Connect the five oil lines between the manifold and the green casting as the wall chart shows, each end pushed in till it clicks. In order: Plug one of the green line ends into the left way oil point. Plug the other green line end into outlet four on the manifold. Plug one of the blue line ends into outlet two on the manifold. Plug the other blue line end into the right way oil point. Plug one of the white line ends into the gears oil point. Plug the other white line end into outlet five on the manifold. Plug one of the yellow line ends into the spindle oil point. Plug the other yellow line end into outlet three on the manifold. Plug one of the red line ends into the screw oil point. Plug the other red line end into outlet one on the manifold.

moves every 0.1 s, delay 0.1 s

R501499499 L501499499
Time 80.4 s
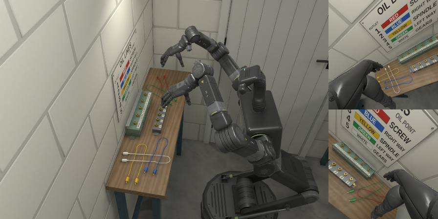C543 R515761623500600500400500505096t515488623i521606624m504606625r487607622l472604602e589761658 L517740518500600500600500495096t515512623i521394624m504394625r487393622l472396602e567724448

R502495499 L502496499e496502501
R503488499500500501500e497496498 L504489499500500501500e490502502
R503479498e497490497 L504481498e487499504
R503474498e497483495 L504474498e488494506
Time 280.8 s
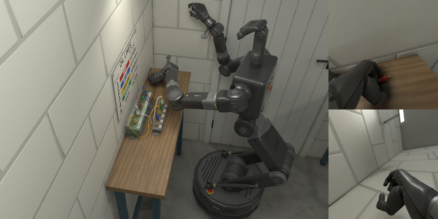C543 R541715710428502569477405478012t517528606i517566608m506544574r490540566l478540560e612808683 L490824663504592539600497497012t517472606i518434607m506457574r490460566l478461559e520777564

hold
hold
Lt500497500i500502501
Lt500495500i500504501
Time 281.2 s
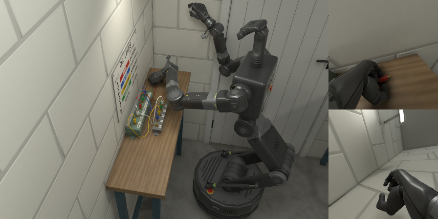C543 R541715710428502569477405478012t517528606i517566608m506544574r490540566l478540560e612808683 L489824663504592539600497497010t518471606i518435607m506457574r490460566l478461559e520777564

hold
Lt500497500i500504501
Li500504501
Lt500498500i500504501
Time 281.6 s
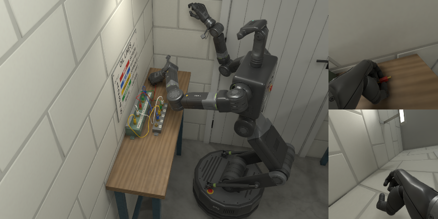C543 R541715710428502569477405478012t517528606i517566608m506544574r490540566l478540560e612808683 L489824663504592539600497497004t518467607i518439607m506457574r490460566l478461559e520777564

Lt500502499i500500501
Lt501493495i502508496m500500499r500500499l501500499
Lt502483490i503516490m500500497r500500497l501500497
Lt503477486i504520486
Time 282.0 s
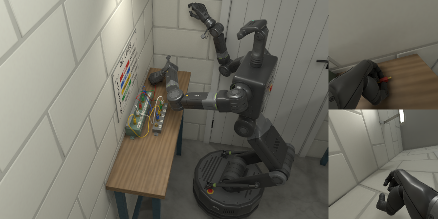C543 R541715710428502569477405478012t517528606i517566608m506544574r490540566l478540560e612808683 L490824663504592539600497497001t518466605i520442606m506457573r490460565l479461558e520777564

L502501499i503518488m500500497r500500497l501500497
L501503498t503477487i503520488m500500497r500500497l501499497
L500504498m500500497
L500497498t503478486m500500497r500500497l500500498
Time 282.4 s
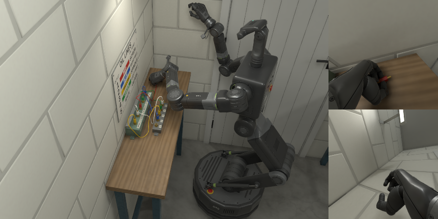C543 R542715710428502569477405478012t517528606i517566608m506544574r490540566l478540560e612808683 L490824664504592539600497497000t518464605i519442606m506457568r490460561l480460554e520778564

L499488498m500500497l500500498
L499478498i505520486m500500497r500499497e496487499
L501474498t503481488i504518489m500500497l500499498e495485499
L501482498t502485491i503514492m500500497r500499497l500499498
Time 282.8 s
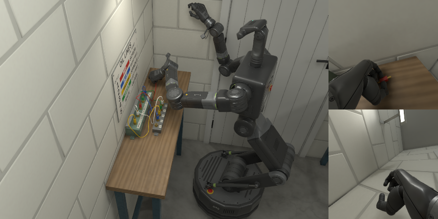C543 R541715710428502569477405478012t517528606i517566608m506544574r490540566l478540560e612808682 L489817663504592539600496497000t518464606i518442607m506456565r490459558l479460552e519773564

Lt501490494i502510495m500500497
Lt501491495m500499498r499499498l500499499
Li502509495
L501497498
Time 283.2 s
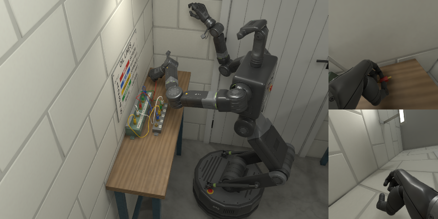C543 R541715710428502569477405478012t517528606i517566608m506544574r490540566l478540560e612808683 L489816663505592539600496497001t518465606i519442607m506456562r490458556l478459550e519773564

L505486495500503503500i501508496m500499500r500499500l500499500
L509472489499506507500t501491495
L514459479498511512500i501507497r500499500
L518452469497516517500m500500501e485477463
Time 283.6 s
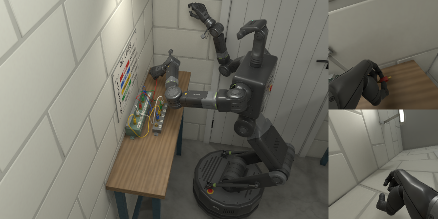C543 R541715710428502569477405478012t517528606i517566608m506544574r490540566l478540560e612808683 L493806659499593537599506488002t518466606i519442607m506455562r490457556l478458550e516769558

L519455459496520521500e485476452
L518462454495523524500t501489494i502509495e488478445
L517468451495524525500t501487493i502511494e493482440
L516470450496524525500t502485492i502513493e499483437
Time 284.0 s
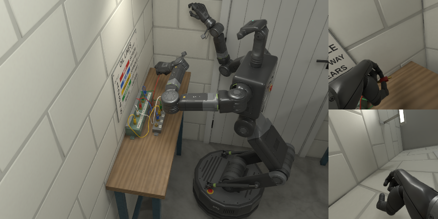C543 R541715710428502569477405478012t517528606i517566608m506544574r490540566l478540560e612808683 L499789641478591535583536458002t518465606i519442607m506455563r490457556l478458550e511760536

L514474451496524525500t502483490i503514492e505485434
L512478451495524525500t503482489i503516490
L508481453495524525500
L505485454495524525500
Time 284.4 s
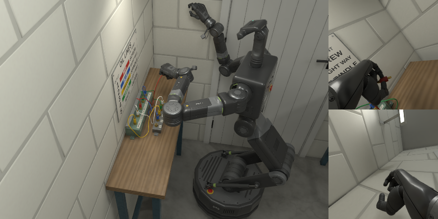C543 R541715709428502569477405478012t517528606i517566608m506544574r490540566l478540560e612808683 L503779621459582540546557432001t518465606i519443607m506455563r490457556l478458550e515755507

L502488455495524525500
L499491455495524525500
L497494456495524525500
L495496459496523524500
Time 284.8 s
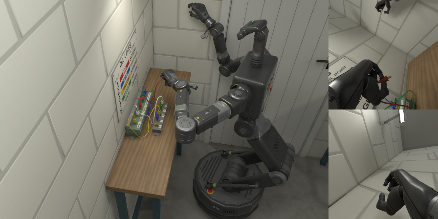C543 R541715709428502569477405478012t517528606i517566608m506544574r490540566l478540560e612808683 L503775602447568551497559419001t519465606i519443607m506455563r490457556l478458550e531752480

L495498471497516517500
L496498484499509510500
L498499492499506506500t502484491i503514492
L498499493499506505500t501488494i502510495m500500499r500499499
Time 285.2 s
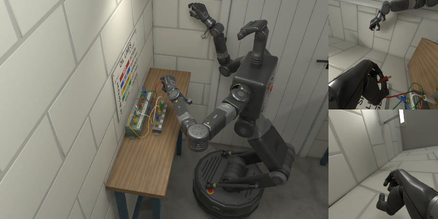C543 R541715709428502569477405478012t517528606i517566608m506544574r490540566l478540560e612808683 L501774593445558560471554421001t519465606i519443607m506455563r490457556l478458550e540749471

L497498492499505505500t500493496i501506497
L497497491500504505500e506489497
L498499491499504505500e506498496
L499500491498505505500e506502495
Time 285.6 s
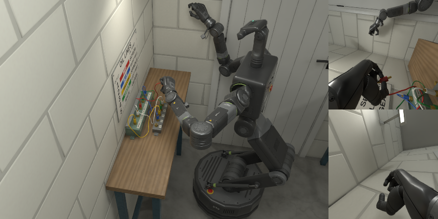C543 R541715709428502569477405478012t517528606i517566608m506544574r490540566l478540560e612808682 L500773590445555563463552423002t518465606i519442607m506455562r490456555l478458550e543744470

L499500492498505505500e506505494
L497501484498509510500e511513491
L493505469497516518500
L488512455495521523500t501491496i501507497m500500501r500500501
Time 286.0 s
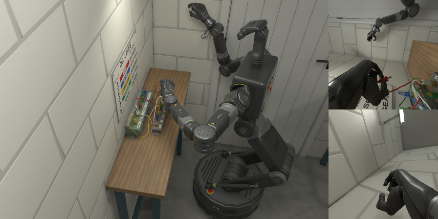C543 R541715709428502569477405478012t517528606i517566608m506544574r490540566l478540560e612808683 L499774582446548569445542428002t518465606i519442607m506455562r490456555l478458550e548750466

L486521447495523524500t501489495i502509496
L485528448496521522500t501487493i502511494
L484535452496519520500t502485492i503513493
L486538463497514516500t502484491i503514492
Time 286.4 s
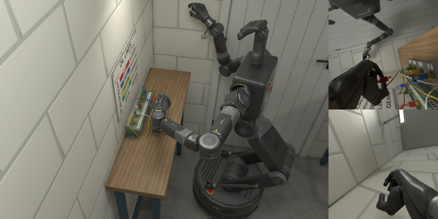C543 R541715709428502569477405478012t517528606i517566608m506544574r490540566l478540560e612808683 L493785561456537582416515448002t518465606i518442607m506455563r490456556l478458550e551755464

L490538476498509511500t502482489i503516490e488492507
L495535487499505506500e488493509
Re499500499 L498528496t502482490i503516491e490501506
L500519500499501501500t501487494i501512494m500500499r500500499e494503505
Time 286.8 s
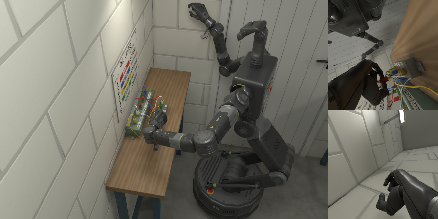C543 R541715709428502569477405478012t517528606i517566608m506544574r490540566l478540560e612808683 L490799554460533585411506455001t518465606i520442607m506455563r490456556l478458550e547752466

Lt501492496i500508496
L501506500i501508496
Lt502491496
hold
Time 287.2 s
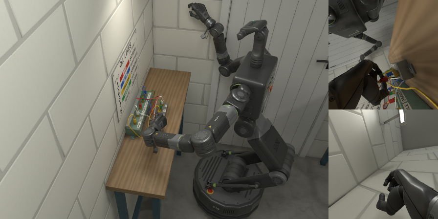C543 R541715709428502569477405478012t517528606i517566608m506544574r490540566l478540560e612808682 L490802554460534585410505456002t518465606i518442607m506455562r490457555l478458550e546753467

hold
hold
hold
L501499502
L501499503
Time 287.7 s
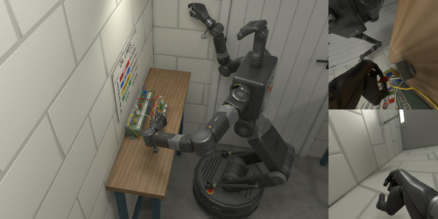C543 R541715709428502569477405478012t517528606i517566608m506544574r490540566l478540560e612808682 L490802554460534585411505456002t518466606i518442607m506455562r490457555l478458550e546753467

hold
hold
hold
L502503500499499500500
L503506500497499500500
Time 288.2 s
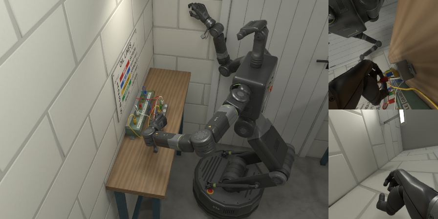C543 R541715709428502569477405478012t517528606i517566608m506544574r490540566l478540560e612808682 L490804554459535584411505455002t518466606i518442607m506455562r490457555l478458550e546753467

L503507500
L502506501
hold
Lt502489495i502509496m500500501
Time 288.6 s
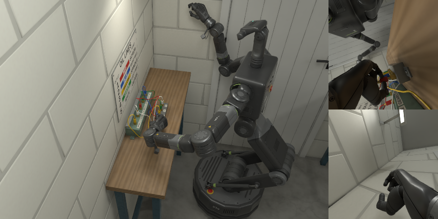C543 R541715709428502569477405478012t517528606i517566608m506544574r490540566l478540560e612808682 L491806554459536584411504455002t518466606i518442607m506455562r490457555l478458550e545753467

Lt502487494i502511495
Lt502485492i502512493
L500501500t503482489i503516490
L500503500500500499500t504477485i505520486
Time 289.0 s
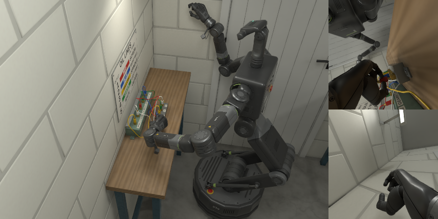C543 R541715709428502569477405478012t517528606i517566608m506544574r490540566l478540560e612808682 L491806554459536584411504455001t517465606i519442607m506455563r490457555l478458550e545753467

L500506501t504476483i505522484
L499508501500500499500t504475483
L499509500t505476484
L499511499
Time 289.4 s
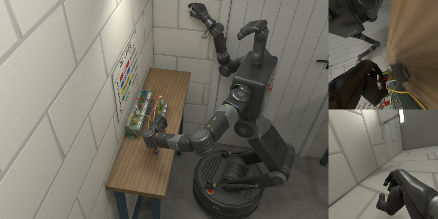C543 R542715709428502569477405478012t517528606i517566608m506544574r490540566l478540560e612808682 L490807555460536584411505455000t516463605i518442607m506455563r490457555l478458550e544753468

L499513499
L499513500
L499513500
L499512499t507478486
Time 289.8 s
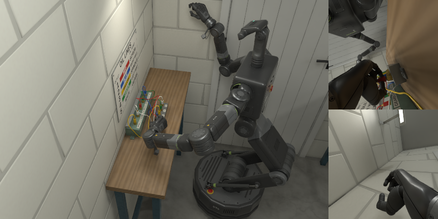C543 R542715709428501569477405478012t517528606i517566608m506544574r490540566l478540560e612808682 L490808555460536584411505455000t513462604i518442607m506455563r490457555l478458550e543753469

L500512498
L499513497
L498513497e499505502
L497513498
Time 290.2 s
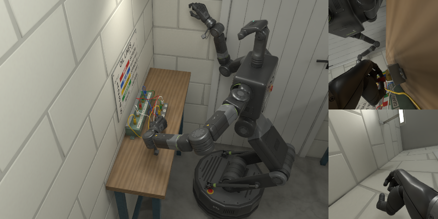C543 R542715709428501569477405478012t517528606i517566608m506544574r490540566l478540560e611808682 L490809555460536584411505455000t512462603i518442607m506455563r490457555l478458550e543754469

L497512498
L499505498
L501500498
L502498499
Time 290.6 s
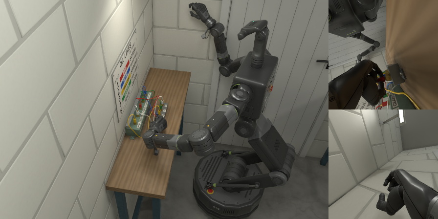C543 R542715709428502569477405478012t517528606i517566608m506544574r490540566l478540560e611809683 L490809554460537584411505455000t512462604i518442608m506455563r490457555l478458550e544754469

L502497499
L502497499
hold
hold
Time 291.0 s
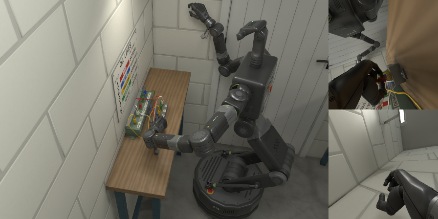C543 R541715709428502569477405478012t517528606i517566608m506544574r490540566l478540560e611808683 L490808554460537584411505455000t514462604i519442608m506455563r490457555l478458550e544754468

L501498500t503488494i502513493
Lt499500500i500501500
L501494501t500501500i500499500
L501489501t500501499i500499499
L501485502t500501499i500499499
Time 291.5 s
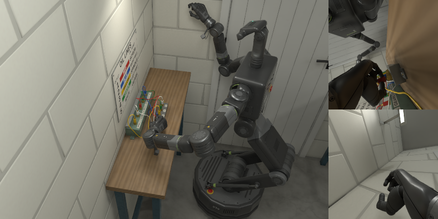C543 R541715709428502569477405478012t517528606i517566608m506544574r490540566l478540560e611808683 L490806554460536584411505455002t513464605i518439609m506455563r490457555l478458550e545754468

L501484501t500503500i500499499
L501489501t500504501i500497499
Lt502503501m500501504r500501502l500501501
Lt503502501m500502507r500502506l501502505
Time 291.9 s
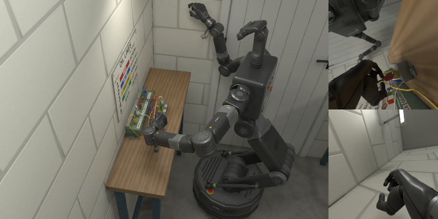C543 R541715709428502569477405478012t517528606i517566608m506544574r490540566l478540560e611808683 L490802554460536584411505455007t513468605i518437607m506455563r490457555l478458550e546754467

Lt503501501m500502507r500502504l500502504
Lt503498501i500502500m500500508r500502508l501502508
Lt502496501i500504501
Li500504501
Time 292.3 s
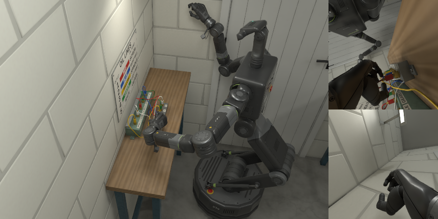C543 R541715709428502569477405478012t517528606i517566608m506544574r490540566l478540560e611808683 L490802554460536584411505455006t517468606i518437607m506457573r490460563l479461558e546754467

Lt500497500i500505500l500500501
Li501505500
Li501505500
Lt500498500i501505500
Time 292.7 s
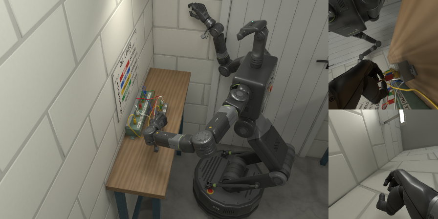C543 R541715709428502569477405478012t517528606i517566608m506544574r490540566l478540560e611808683 L490802554460536584411505455000t518464606i519443608m506456574r490460566l479461560e546754467

Lt500498500i500501500
Lt500500499i500503498
Lt501495497i501507496m500500497r500500498l500499498
Lt501490494i502512493r500500497l501500497
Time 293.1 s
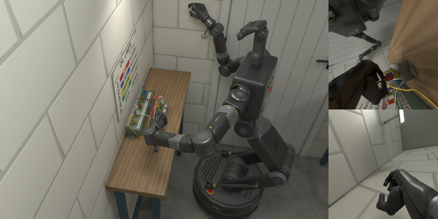C543 R541715709428502569477405478012t517528606i517566608m506544574r490540566l478540560e611808683 L490802554460536584411505455000t517464606i519446608m506456574r490460565l479461559e546754467

Lt501489494i502512493m500500497l501500497
Lm500500497r500500497l501499497
L501501500m500500497r500500497l501500497
L501503499m500500497r500500497l500500498
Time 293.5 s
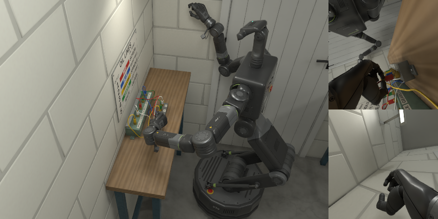C543 R541715709428502569477405478012t517528606i517566608m506544574r490540566l478540560e611808683 L490802555460536584411505455000t518463605i520447607m507456569r490460561l479460555e546754467

L500507499m500500497r500500497l500500498
L499510500
L499514500m500500497r499499498l500499498
L499516499
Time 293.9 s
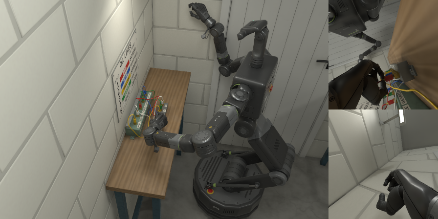C543 R542715709428502569477405478012t517528606i517566608m506544574r490540566l478540560e611808683 L491803555460536584411505455000t517463605i520447607m507456567r491460559l479460553e545754467

L499514499m500500497r500499498l500499498
L499514499
L499515499
L499516498t502489495m500499499r499498499l500499499
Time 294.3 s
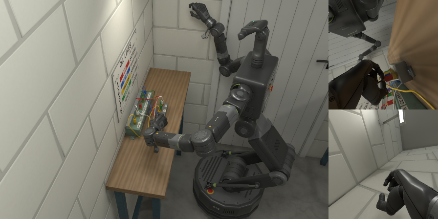C543 R542715709428501569477405478012t517528606i517566608m506544574r490540566l478540560e611808683 L490804555460535584411505455000t517463605i520447606m507456563r490458556l478458551e545754468

L499516497
L498517496
L498517497
L498517498
L499511497
L500504496
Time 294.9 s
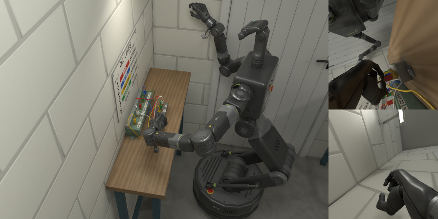C543 R542715709428501569477405478012t517528606i517566608m506544574r490540566l478540560e611809683 L490804555460536584411505455000t517463605i520447606m507455563r490457556l478458551e545754468

L500501497
L501500498
hold
hold
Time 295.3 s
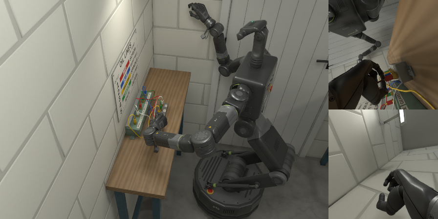C543 R541715709428502569477405478012t517528606i517566608m506544574r490540566l478540560e611808683 L491804555460537584411505455000t517462606i520447607m507455563r490457556l478458551e546754467

L500500499
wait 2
Lt501494496i500507495m500500503r500501502l500501501
Lt501502500i499497499m500501506r500502506l501502505
Lt501508501i498489500m500501510l500501506
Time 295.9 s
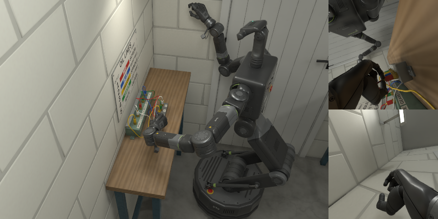C543 R541715709428502569477405478012t517528606i517566608m506544574r490540566l478540560e611808683 L491804554460536584411505455000t517463606i519447607m507455564r490458557l478459551e546754467

Lt501510502i499488500l501502507
Li498490501m500500505r500500502
Lt500503500i499496501r500500502
Li500499500r500500502
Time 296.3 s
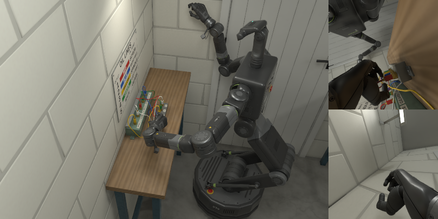C543 R541715709428502569477405478012t517528606i517566608m506544574r490540566l478540560e611808683 L490804554460536584411505455012t518472607i517434608m507456573r490459563l479461559e546754467

L502498499i500501500r500500502
L506492490r500500502
L512483479
L516467474r500500501
